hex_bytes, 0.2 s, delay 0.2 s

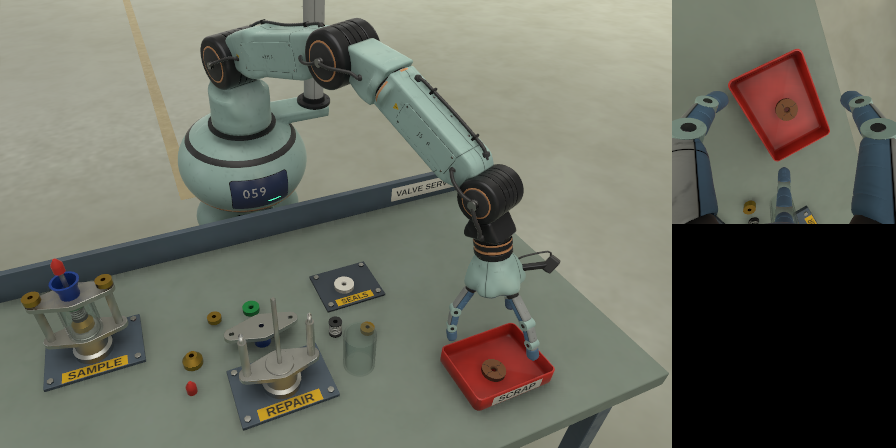R 276 671 578, 18 96 -20, -53 -8 -84, 137, tips 0 -76 147, 66 39 147, -66 38 147. Base. Camera 1566, 0 61 79, 100 0 0

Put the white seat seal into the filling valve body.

66E7CA7968087AE7A826F8008567F57A97D07F484E7D67F4800800800
